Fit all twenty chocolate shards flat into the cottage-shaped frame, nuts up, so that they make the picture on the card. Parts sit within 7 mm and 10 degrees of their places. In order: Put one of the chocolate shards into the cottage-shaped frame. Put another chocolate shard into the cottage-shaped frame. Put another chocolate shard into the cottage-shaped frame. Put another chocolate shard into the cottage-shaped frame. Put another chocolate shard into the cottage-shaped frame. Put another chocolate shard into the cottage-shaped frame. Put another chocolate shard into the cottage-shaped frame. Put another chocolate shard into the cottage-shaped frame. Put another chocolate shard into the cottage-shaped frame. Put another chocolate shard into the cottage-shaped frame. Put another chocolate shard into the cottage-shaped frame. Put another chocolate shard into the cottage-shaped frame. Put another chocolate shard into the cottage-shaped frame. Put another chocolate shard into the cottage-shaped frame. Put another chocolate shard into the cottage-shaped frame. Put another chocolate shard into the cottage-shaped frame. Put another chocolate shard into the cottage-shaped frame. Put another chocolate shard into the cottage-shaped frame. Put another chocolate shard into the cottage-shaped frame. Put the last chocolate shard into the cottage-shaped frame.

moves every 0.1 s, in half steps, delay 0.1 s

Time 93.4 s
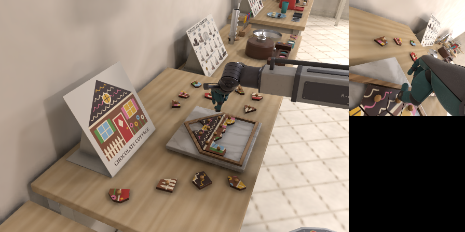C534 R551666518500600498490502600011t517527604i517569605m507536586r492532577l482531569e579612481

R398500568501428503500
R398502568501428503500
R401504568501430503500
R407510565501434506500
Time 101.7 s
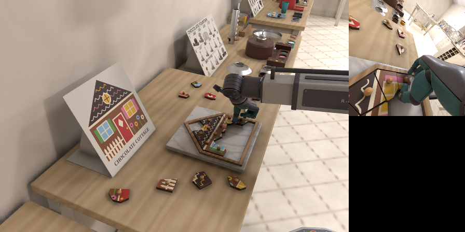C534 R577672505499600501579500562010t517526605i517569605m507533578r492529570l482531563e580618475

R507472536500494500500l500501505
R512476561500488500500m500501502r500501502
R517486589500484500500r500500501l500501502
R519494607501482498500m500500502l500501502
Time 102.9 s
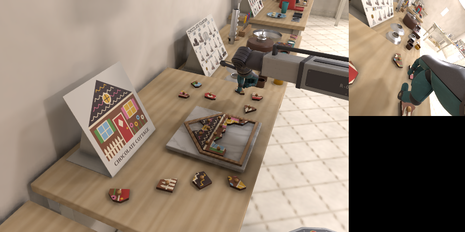C534 R587666559500600499555501584011t517527604i517569605m506536587r491531578l482532570e592613517

R517520592502484501500
R513528569502488501500
R507532543503492499500
R503528521
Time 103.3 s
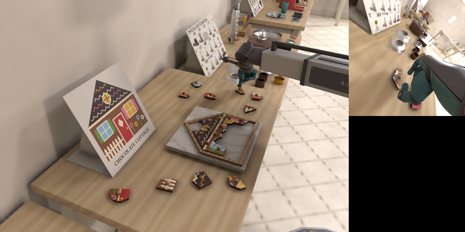C534 R590670578500600499544501590011t517527604i517569605m506536587r491531578l482532570e597616533

R500518507
hold
hold
R500500500
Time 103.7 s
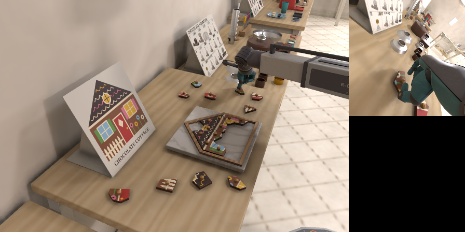C534 R591674581500600500543500590011t517527604i517569605m506536587r491531578l482532570e597620535

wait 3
R502510501t500503500i500497500
R502520501t500505500i500495500
R499524502i501495499
R499522502i501495499
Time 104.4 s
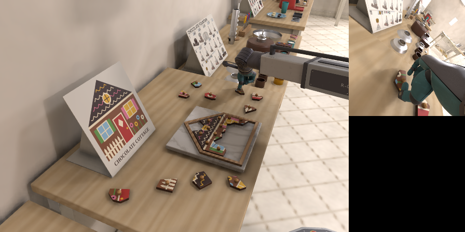C534 R591675581500600500543500590008t517528604i518567605m506536587r491531578l482532570e597621535

R500518500i501495499
R502510501t500501500i500495499
R500504500t500502500i500495499
Rt500503500i500496499
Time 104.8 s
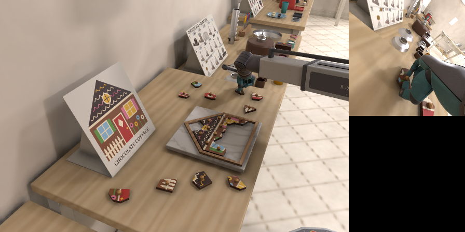C534 R591679581500600500543500590001t517532604i519560604m506536587r491531578l482532570e597624535

Rt500503500i500500501
Rt500501499i500498499m500500499
R501498503t501503497i501496497m500499496r500499496l501500497
R501492503t501504497i501494497m500498496l501499496
R500480500t500505498i501494497m500498496r500499496l502499496
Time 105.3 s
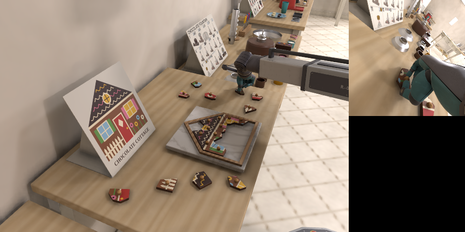C534 R591679581500600500543500590000t517534604i519558604m506536585r491531578l482532569e597624535

R499466494m500498496r500499496l502499496
R499450477497504501500i501494497m500499496r500499496l501500496
R498440457499508502500m500499496r500499496l501499496
R494448423500512500500m500499496r500499496l501499496
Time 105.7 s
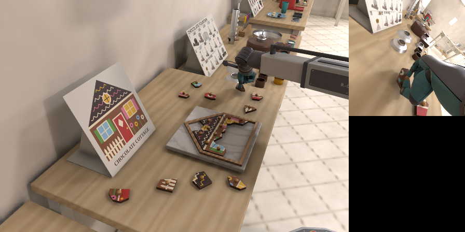C534 R591672579500600500544500590000t518536604i519558604m506534580r492530573l484531563e597618533

R493468393500516500500m500499496r500499496
R491486375498520499500m500499496r500499496l500500498
R490496370497522501500m501499496r500499496
R490500370497522501500
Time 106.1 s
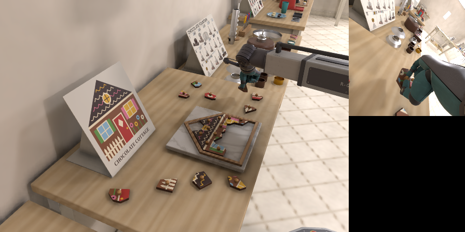C534 R589664558499600500553500585000t517536604i519558604m506532575r492529569l484530559e595612516

R490500370497522501500m500500497r500500496l500501499
R490500370498522499500
R490502370498522499500
R490502372497520501500
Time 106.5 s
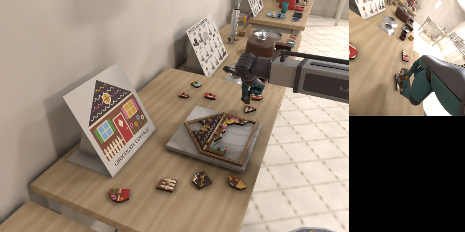C534 R587664531499600501566500575000t517536604i519558604m507532571r492528565l483531557e592611493

R491502375497520501500
R492508391497518501500
R494516413497516501500
R496524446
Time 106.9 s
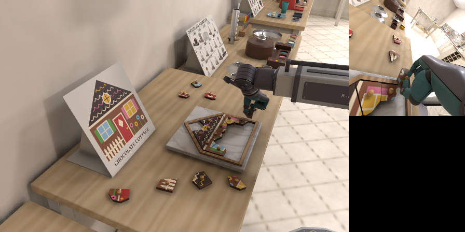C534 R585664505498600501576501565000t517536604i519558604m507532571r492528565l483531557e590611473

R498526472496506499500
R498518489
hold
R501500503500500500500
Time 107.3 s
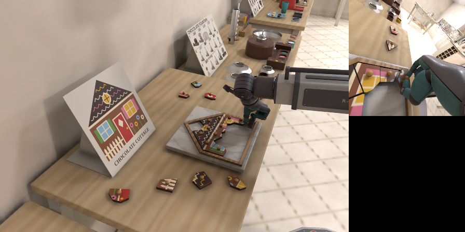C534 R584669497498600500579501561000t517536604i519558604m507532571r492528565l483531557e588615468

hold
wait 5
R499506502500498500500
R498512503501498498500
R498512503
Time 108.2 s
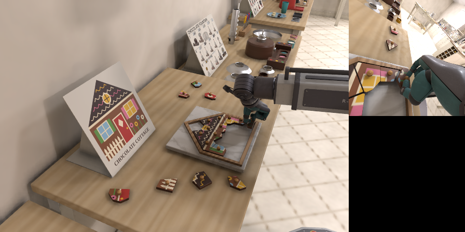C534 R584669497498600500579501561000t517536604i519558604m507532571r492528565l483531557e588615468

R501510503
R502510501
R501510503
R501510503
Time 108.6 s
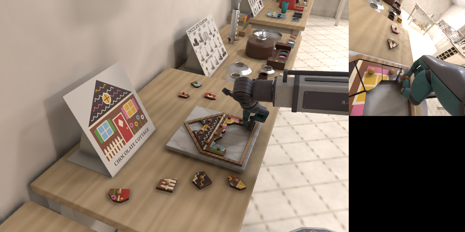C534 R584671497499600501579500562000t517536604i519558604m507532571r492528565l483531557e588617468

R501508503
R501506503
R499504504
hold
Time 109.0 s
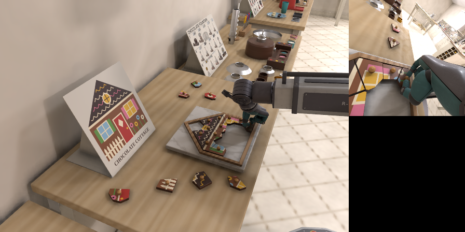C534 R584674497499600501579500562000t517536604i519558604m507532571r492528565l483531557e588619468

hold
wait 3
R502500501t500502498i501497498
R503502502t501500500i500499500r500500499l501500500
Rt500499500i500501500r500499500l499500500
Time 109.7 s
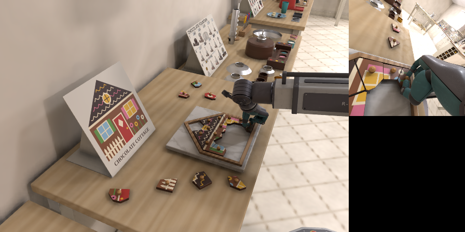C534 R584674497499600501579500562000t518536604i519559604m507532571r492528565l483531557e588619468

Rr499500500l499500500
Rt500499500i500501500r500501500l500500501
Rt500498500i500501500r500501500l501500500
R499498502t499494500i499505501m500500501l501500501
R499496502t499490501i498510502m500501507r500501504l500500506
R501492503t500494501i498509501r500501506l500500505
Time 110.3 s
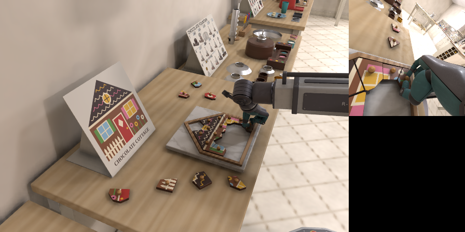C534 R584674497499600501579500562000t517532604i519561604m507532571r492529566l483531557e588619468

R501486503t500498499i499504500m500503511l500501509
R498478506500498500500m499503509r500501503l500500504
R495470514500494500500t500501499i500499500m500501503r500501503l500500505
R484470538498484499500m500501503r499501503l500500504
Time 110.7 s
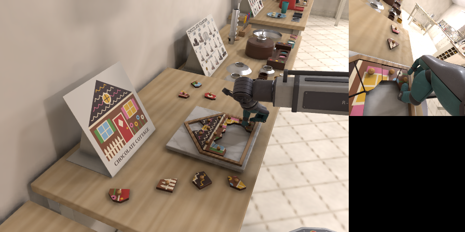C534 R584671497499600501578500562011t517526604i517569605m507535583r492530572l483531564e588617468

R472476563498472499500m500501503r499501503
R459488588500460500500r500501503l500501502
R452496603502452501500l500501502
R448500612502446501500r500500501l500501502
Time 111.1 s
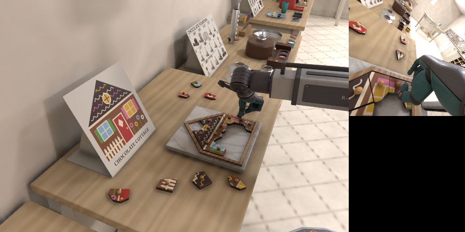C534 R579666509500600500566500575011t517527604i517569606m506536586r491531577l482531568e586613475

R446500615502446501500l500501502
R446500615502446501500
R446502615502446501500
R446502615501446503500
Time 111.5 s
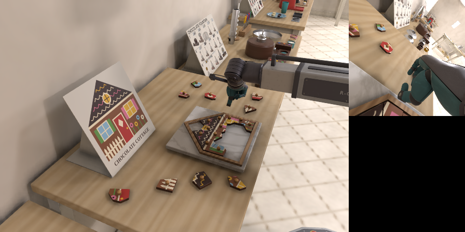C534 R567666532500600499533501594010t517527604i517569606m506536586r491531578l482532570e583613492

R446502615501446503500
R447500614502446501500
R447500614503446502500
R446500615502446504500
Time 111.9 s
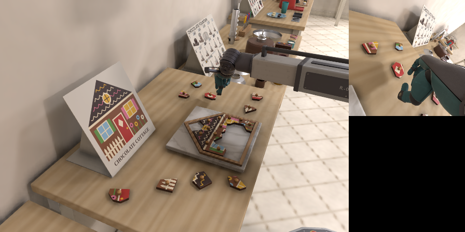C534 R556666555501600498495502600010t517527604i517569606m506536586r491531578l482532570e580613513

R446502615501446503500
R448506612501446503500
R450510606502450504500
R458518590502458504500
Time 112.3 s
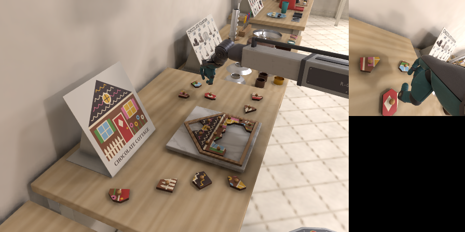C534 R545667579501600499457502590010t517527604i517569606m506536586r491531578l482532570e577613538

R468528572501466503500
R480532544501478503500
R491530520
R497520505502498501500
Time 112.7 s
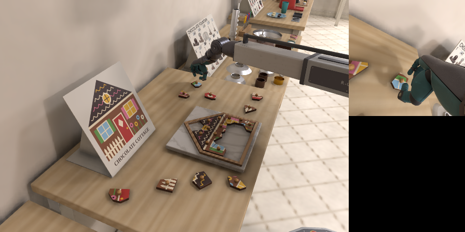C534 R538671594501600499436501577010t517527604i517569606m506536586r491531578l482532570e574618556

hold
hold
hold
hold
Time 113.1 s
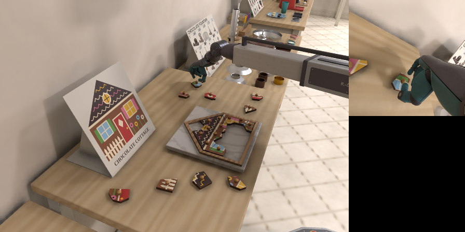C534 R537674594500600500436500577010t517527604i517569606m506536586r491531578l482532570e574620557

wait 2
R502508501t500503500i500496499
R503518502t501505500i501495499
R503524502i501495499
R503522502t500503500i501495499
R502514501i501495499
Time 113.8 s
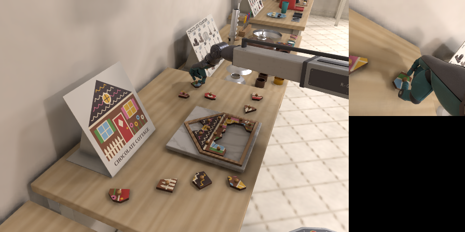C534 R538676595500600500436500577005t518530604i518565605m506536586r491531578l482532570e574623557

R501508503t500501500i501496499
Rt500502500i500496499
Rt500503500i500496499
Rt500503500i500500501
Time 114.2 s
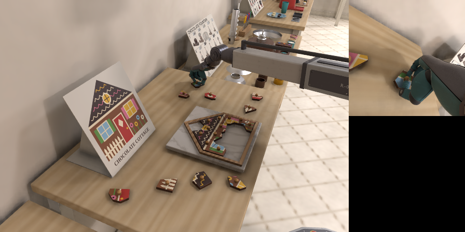C534 R538679595500600500436500577000t518533604i519559604m506536586r491531578l482532570e574625557

R500500500t500501499i500499499r500500499
R500498500t501503498i501496498m500499496r500499496l501499497
R500492500t501504497i501495497m500498496l502499496
R500478500t500505498i501494497m500498496r500499496
R502466494t500505498i501494497m500498496r500499496l502500496
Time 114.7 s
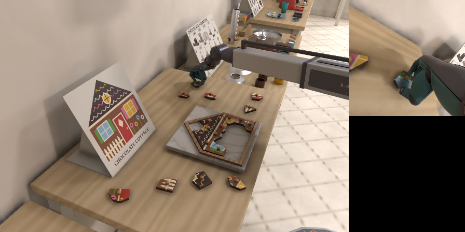C534 R538678595500600500436500577000t518535604i519558603m506534583r492531575l483531567e574624557

R505450479499506502500t500503499i501495498m500498496r500499496l501499496
R508440457499514502500t500501499i501497499m500499496r500499496l501499496
R510448422500526500500m500500497r500499496l500500498
R514466394498536499500t499502498i500496498
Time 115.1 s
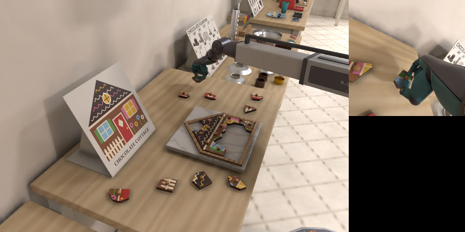C534 R539667588499600500441500581000t518535604i519558604m507533578r492529571l483530562e575616552

R516484378498540499500t500503498i500495497m500500497r500500497
R517494371498542499500m500500497r500500497l501500499
R519500370498542499500t500504498i501494497m500500496r500500496l501500498
R519500370498542499500t500504497m500500496r500500496
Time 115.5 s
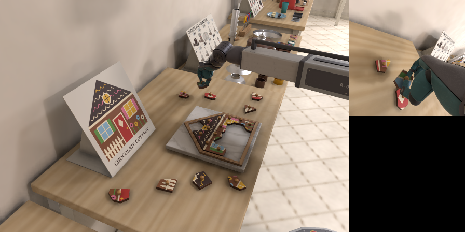C534 R542664562499600499467500594000t518536604i519558604m507533575r492529568l483531560e574612525

R517500371498542499500t500505497i501494496r500500496l500500498
R517500371498542499500m500500497r500500496
R517502371498542499500
R517502371498544499500
